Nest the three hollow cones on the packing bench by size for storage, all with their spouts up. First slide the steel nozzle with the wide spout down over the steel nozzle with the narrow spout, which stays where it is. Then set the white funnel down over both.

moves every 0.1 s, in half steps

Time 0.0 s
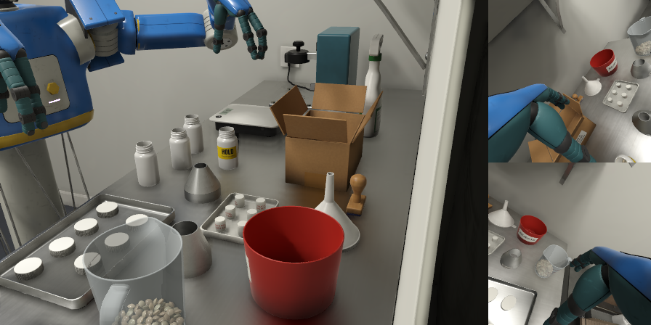C525 R422542384500600500573500432096t515488623i521606624m504606625e322509387 L493542480500600500427500568096t515512623i521394624m504394625e479541565

R497498501 L497498501
L495500492e501492496
L490506475e504484491
L483512449500502500500e509488465
L478522423500504500500
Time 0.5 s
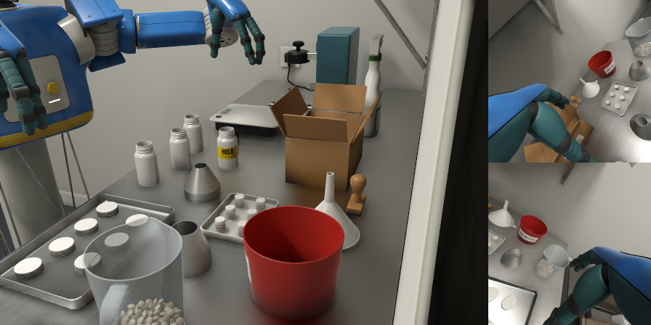C525 R422542385500600500573500432096t515488623i521606624m504606625e322509387 L491544473500600500427499569096t515512623i521394624m504394625e480539562

L473526402500506500500
L472530393500508500500
L470530392498508499500
L469532392498508499500
L468534394498508499500
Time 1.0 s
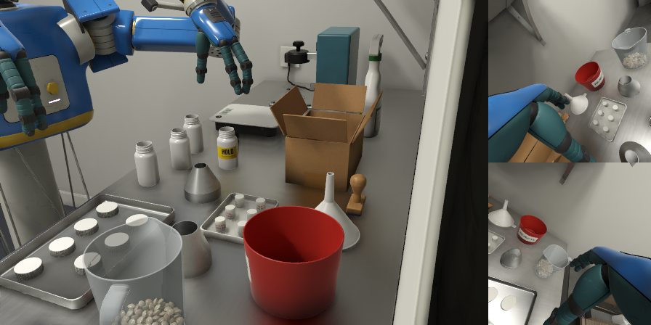C525 R422542384500600500573500432096t515488623i521606624m504606625e322509387 L484552447499600501432499573096t515512623i521394624m504394625e482542540

L470538394498510499500
L471542397498510499500
L472544399498510499500
L473548402498508499500
L474554405498508499500
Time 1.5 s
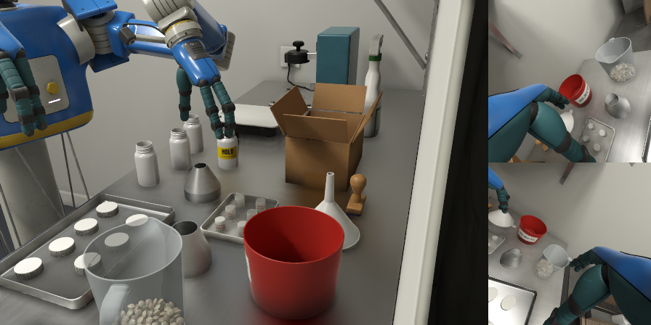C525 R422542384500600500573500432096t515488623i521606624m504606625e322509387 L477563422500600500437499578096t515512623i521394624m504394625e477546519

L474560406498508499500
L475564409498508499500
L476568416498506499500
L479570421498504499500
L484562436498504499500
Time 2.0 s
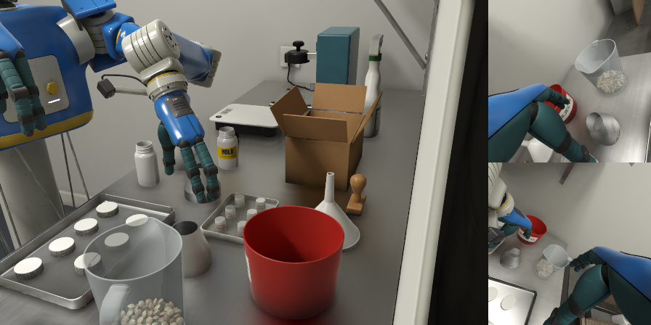C525 R422542384500600500573500432096t515488623i521606624m504606625e322509387 L471580400500600500442499581096t515512623i521394624m504394625e468552502

L489546455
L494528476
hold
hold
hold
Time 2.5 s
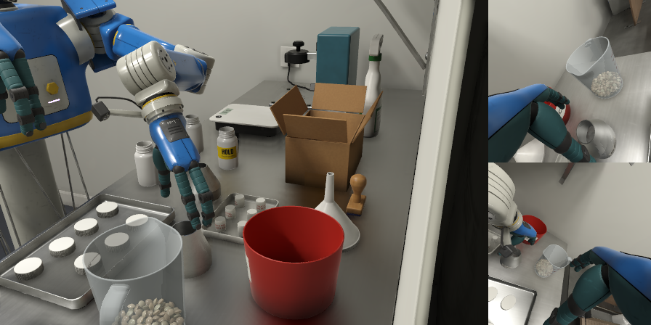C525 R421542384500600500573500432096t515488623i521606624m504606625e322509387 L470586395500600500443500582096t515512623i521394624m504394625e465554498

hold
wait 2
L499494504
L500494506
hold
L500496504
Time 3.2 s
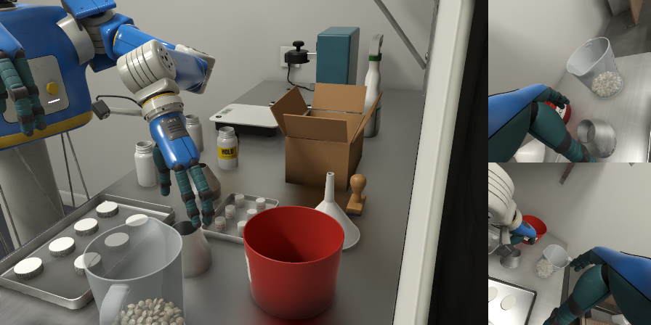C525 R422542384500600500573500432096t515488623i521606624m504606625e322509387 L470585396500600500443500582096t515512623i521394624m504394625e465554498

hold
hold
L499508504t500497501i500502501m500501500
L499522504t500492502i500505501m500503500
L499544504t500497501i500502501m500501500
L501558503t500502500i500499500m500501500
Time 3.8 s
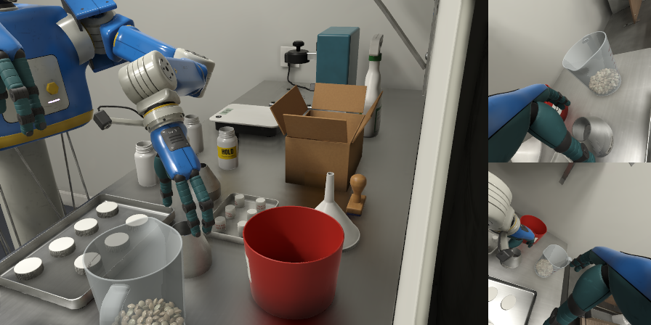C525 R421542384500600500573500432096t515488623i521606624m504606625e322509387 L470591396500600500443500582096t515507624i521397625m504396625e464556498

L501570503
L499572502
L499562504t500501500
L500548504
L501534503
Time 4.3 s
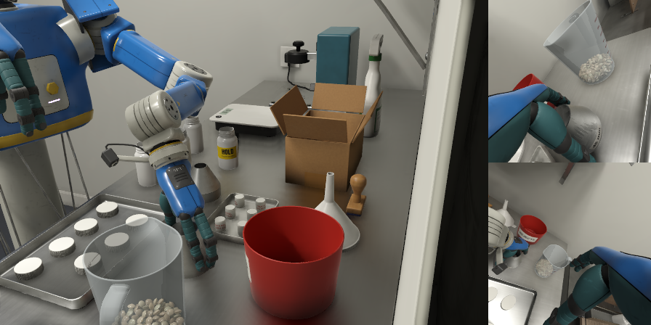C525 R422542384500600500573500432096t515488623i521606624m504606625e322509387 L470606396500600500442500582096t515511623i521397625m504396625e462564500

L499526504
L499514504
hold
L501496503
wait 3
Lt500495501i500505500m500506500
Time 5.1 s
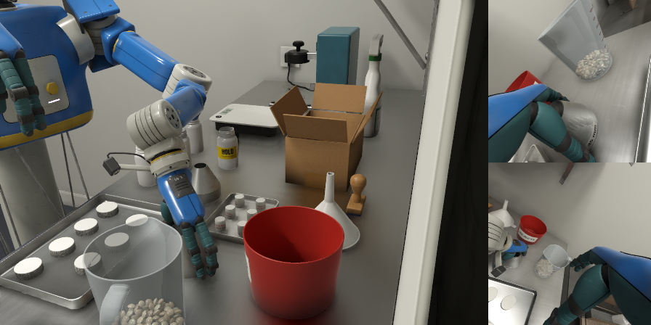C525 R421542384500600500573500432096t515488623i521606624m504606625e322509387 L470609396500600500443500582096t515510624i521397625m504396625e462566500

Lt500488501i500511500m500512500
Lt500487500m500512500
Lt500490500i500507499m500511500
Lt500503499i500502499m500505500
Lt500495500i500503500m500501500
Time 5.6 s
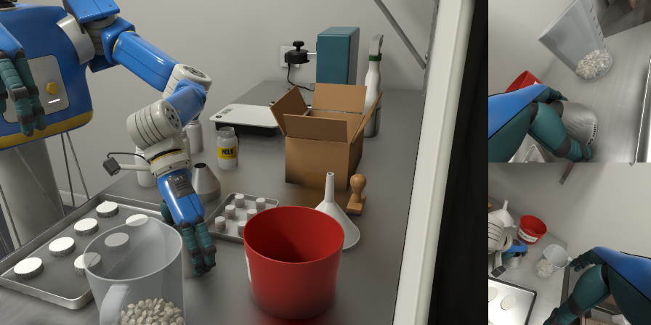C525 R422542384500600500573500432096t515488623i521606624m504606625e322509387 L470609395500600500443500582076t515500624i521408625m504410625e462566500

Lt500483501i500508501m500503500
Lt501471499i500513501m500506500
L499494504t501471498i499517500m500508499
L499482502i499519500m500510499
L500462504
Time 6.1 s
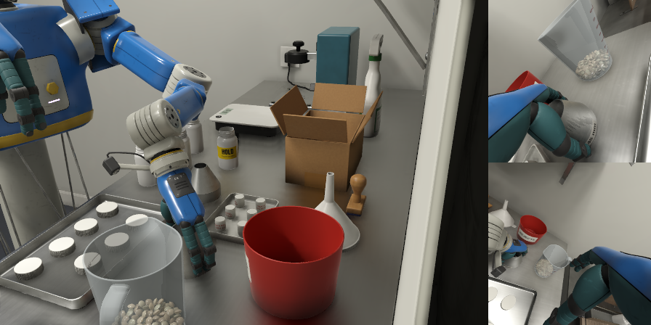C525 R422542384500600500573500432096t515488623i521606624m504606625e322509387 L470609396500600500442500582072t515495625i521408626m504409625e462566500

L501434509
L500414523m501510499
L498416551
L499430581e544482559
L501454605
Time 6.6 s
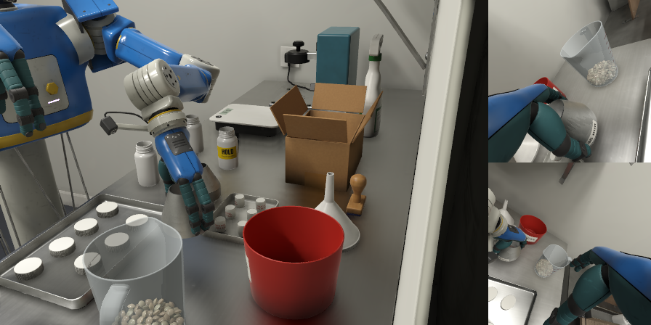C525 R421542384500600500573500432096t515488623i521606624m504606625e322509387 L470592403500600499443501582072t515495625i521409626m504409625e468561506

L503468617
L500480622
L499482620
L497488619
L500492618
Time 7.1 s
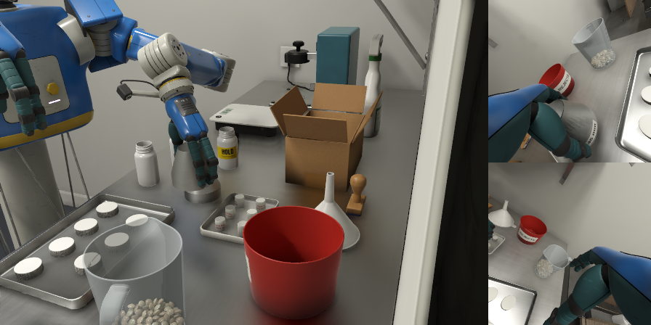C525 R422542384500600500573500432096t515488623i521606624m504606625e322510387 L471587431500600499443501582072t515495625i521409626m504409625e476562530

L499500615
L500504607
L499506587
L500504562
L498502533
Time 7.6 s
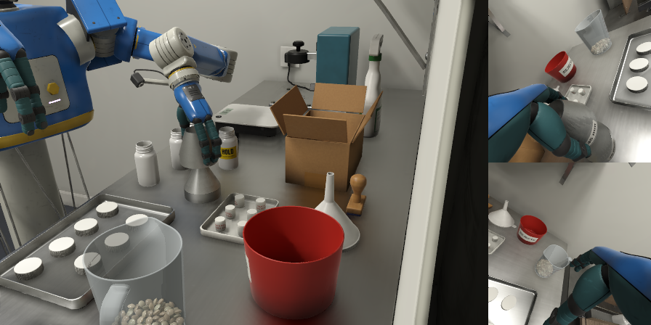C525 R422542384500600500573500432096t515488623i521606624m504606625e322510387 L471588454500600499443501582072t515495625i521409626m504409625e477562553

hold
hold
hold
hold
hold
hold
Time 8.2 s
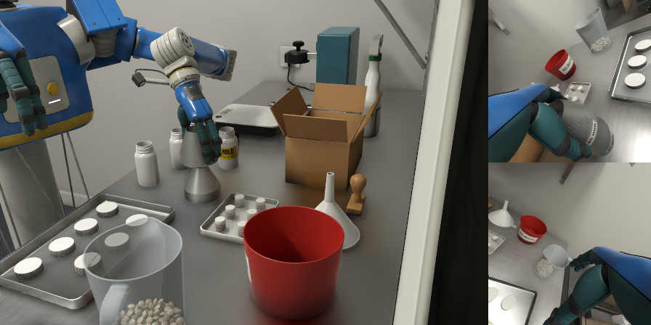C525 R422542384500600500573500432096t515488623i521606624m504606625e322510387 L471588455500600500443500582072t515495625i521409626m504409625e477562554

hold
L498498499
hold
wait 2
L496514505e498502506
L495534507e494510510
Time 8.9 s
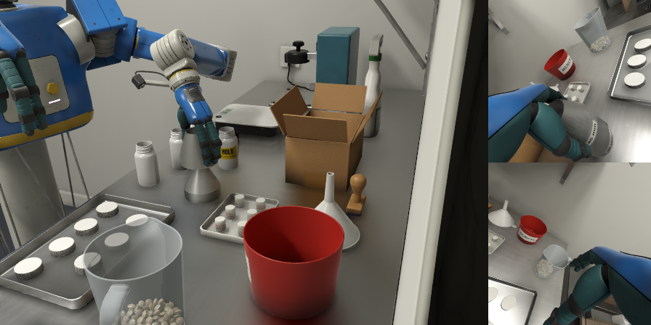C525 R422542384500600500573500432096t515488623i521606624m504606625e322509387 L471590455500600500443500582072t515495625i521409626m504409625e477563554

L495550509
L498550506
L499542504
L499528502
L497514501
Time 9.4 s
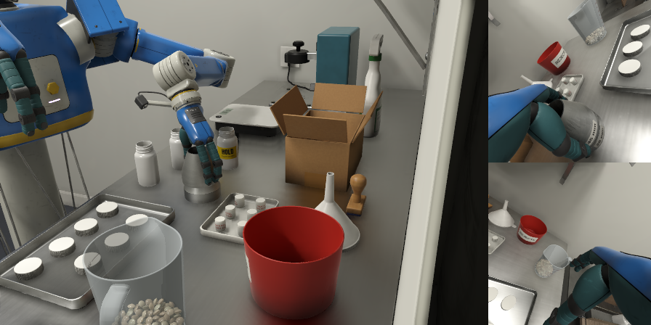C525 R422542384500600500573500432096t515488623i521606624m504606625e322509387 L471601456500600500443500582072t515495625i521409626m504409625e475567557

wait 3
Lt500479499i499513500
Lt500480499i499511500m501508499
Lt500491501i500503501m501502500
Lt500504501i501495501m502493501
Lt500510500i503487499m502489500
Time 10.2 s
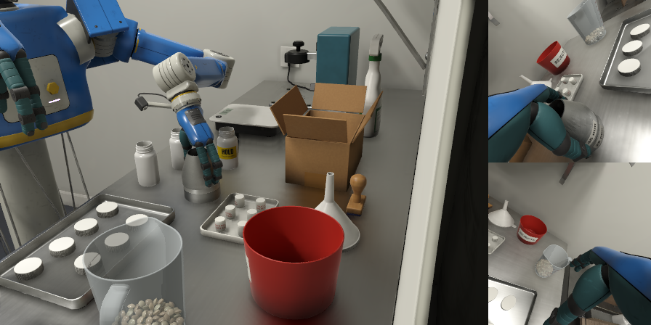C525 R422542384500600500573500432096t515488623i521606624m504606625e322509387 L471601456500600500443500582075t515496625i522406626m505407626e475568557

Lt500514498m502489499
Lt500512497i501493498m501491499
hold
hold
hold
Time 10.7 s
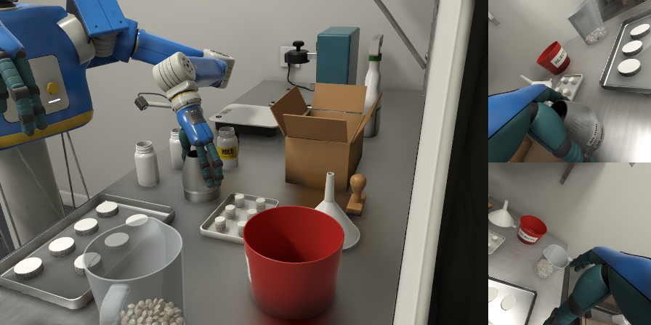C525 R422542384500600500573500432096t515488623i521606624m504606625e322509387 L471601456500600500443500582096t515512623i523397625m506394625e475568557

L499484502
L499466502
L497440501
L497420501
L498402499
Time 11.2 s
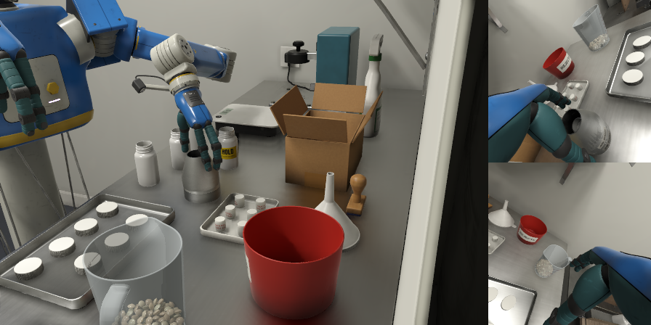C525 R422542384500600500573500432096t515488623i521606624m504606625e322509387 L471589456500600500443500582096t515512623i523397625m507394625e477563556

L503394497501498498500
L523398485499496497500
L544414470499494497500
L567446455497492497500
L582472443495490496500
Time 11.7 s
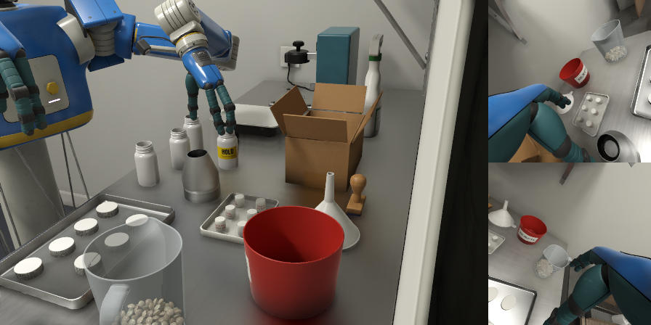C525 R422542384500600500573500432096t515488623i521606624m504606625e322509387 L480570449502600498439502579096t515512623i523397625m507394625e480554547

L589492440495488496500
L590496438495488496500
L590498438494488493500
L590498438494488493500e497488445
L589498440494488493500
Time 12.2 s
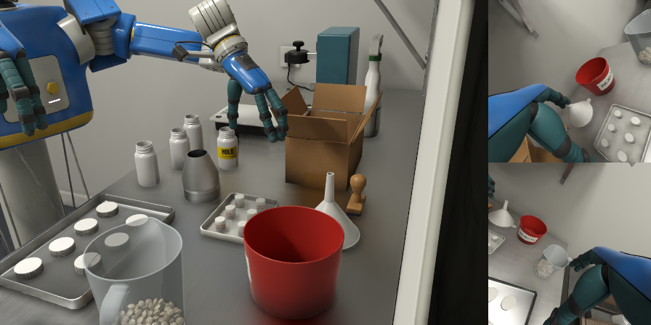C525 R422542384500600500573500432096t515488623i521606624m504606625e322509387 L502570433505600495431507572096t515512623i523397625m507394625e480552534

L591496441494488493500
L592498439494488493500
L590502438494488493500
L585508440496490494500
L578514446496492494500
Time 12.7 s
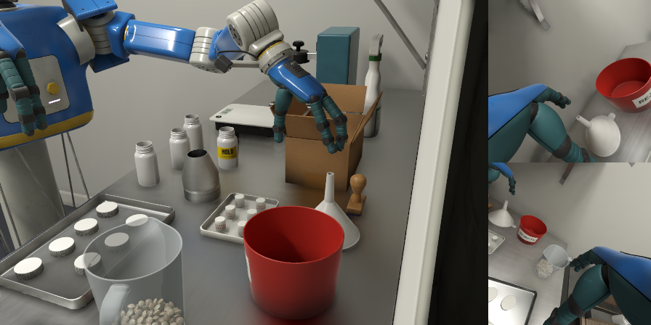C525 R422542384500600500573500432096t515488623i521606624m504606625e322509387 L524571418509599493425511566096t515512623i523397625m507394625e476547517

L563514458
L543512471
L522506487499498497500
L507502498499498497500
hold
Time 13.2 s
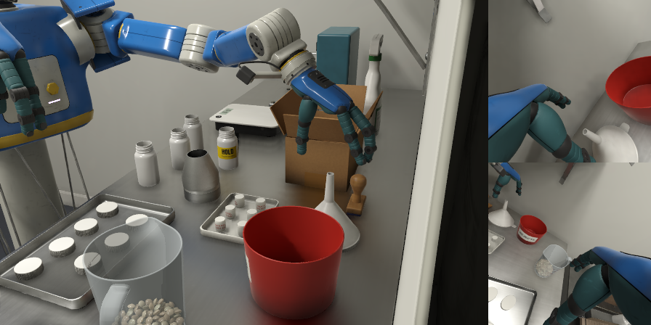C525 R422542384500600500573500432096t515488623i521606624m504606625e322509387 L532573413510599492424513564096t515512623i523396625m507394625e472544506

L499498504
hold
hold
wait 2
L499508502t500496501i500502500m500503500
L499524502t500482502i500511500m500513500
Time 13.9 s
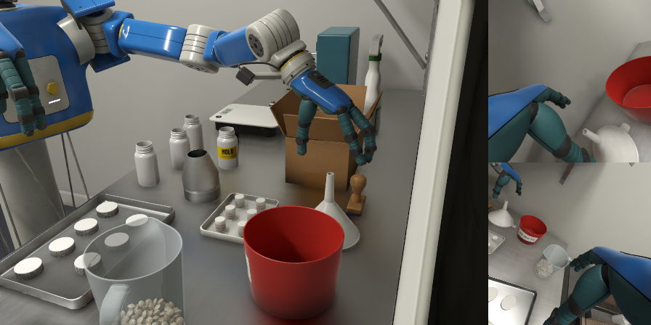C525 R422542384500600500573500432096t515488623i521606624m504606625e322509387 L532574413511599491424514564096t515511623i523398625m506394625e472545507

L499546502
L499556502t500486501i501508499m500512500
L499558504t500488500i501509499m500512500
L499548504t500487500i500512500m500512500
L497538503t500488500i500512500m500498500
